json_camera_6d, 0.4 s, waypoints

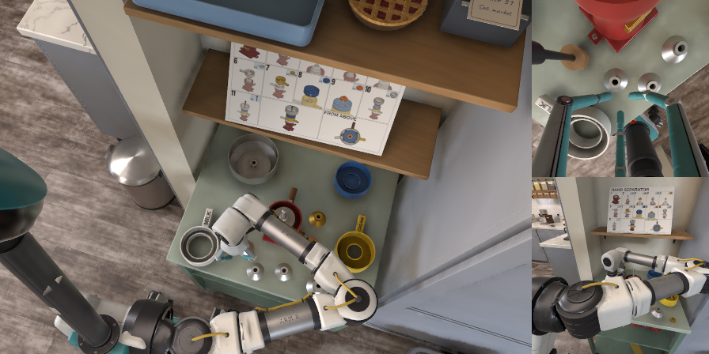R -91 241 1434, 0 38 93, 1 93 -38, 37, tips 0 -25 199, 21 12 199, -22 13 199. Base. Camera 1474, 0 -38 -93
{"arm": {"position": [-0.091, 0.241, 1.434], "rotation": [1.000, -0.013, 0.005, 0.014, 0.925, -0.379], "gripper": 0.037, "thumb": [0.000, -0.025, 0.199], "index": [0.021, 0.012, 0.199], "middle": [-0.022, 0.013, 0.199]}, "base": [0.000, 0.000, 0.000]}

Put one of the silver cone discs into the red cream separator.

{"arm": {"position": [-0.069, 0.216, 1.444], "rotation": [0.960, -0.262, 0.101, 0.280, 0.891, -0.358], "gripper": 0.037, "thumb": [0.000, -0.026, 0.200], "index": [0.022, 0.013, 0.199], "middle": [-0.022, 0.013, 0.199]}, "base": [0.000, 0.000, 0.000]}
